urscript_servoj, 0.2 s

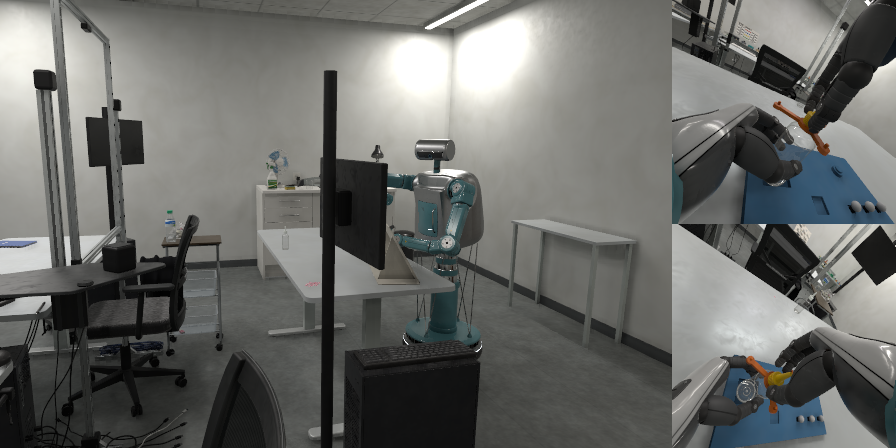R joints 109 20 -111 114 61 -95 131, 487 -100 130, 0 -1 -100, 83 -56 0, 30, tips 15 24 125, 24 69 125, 7 69 125. L joints 32 18 -56 97 7 -21 98, 488 -98 57, 5 -94 -34, -100 -5 0, 27, tips 16 -25 124, 24 -66 125, 6 -68 125. Torso joints 239. Base. Camera 1636 2289 626, -37 -91 -17, -93 37 1
servoj([1.9012, 0.3417, -1.9318, 1.9917, 1.0695, -1.6520, 2.2854]) # right
rq_move(176) # right
set_thumb([0.015, 0.024, 0.125]) # right
set_index([0.024, 0.069, 0.125]) # right
set_middle([0.007, 0.069, 0.125]) # right
servoj([0.5519, 0.3055, -0.9846, 1.6844, 0.1275, -0.3579, 1.7129]) # left
rq_move(183) # left
set_thumb([0.016, -0.025, 0.124]) # left
set_index([0.024, -0.066, 0.125]) # left
set_middle([0.006, -0.068, 0.125]) # left
set_torso([0.239])
set_base([0.000, 0.000, 0.0000])

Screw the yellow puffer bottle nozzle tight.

servoj([1.9032, 0.3476, -1.9340, 2.0008, 1.0588, -1.6418, 2.2702]) # right
rq_move(175) # right
set_middle([0.006, 0.069, 0.126]) # right
servoj([0.5516, 0.3049, -0.9837, 1.6842, 0.1265, -0.3567, 1.7127]) # left
rq_move(222) # left
set_thumb([0.014, -0.037, 0.121]) # left
set_index([0.023, -0.062, 0.124]) # left
set_middle([0.006, -0.063, 0.123]) # left
set_base([0.000, 0.000, -0.0001])
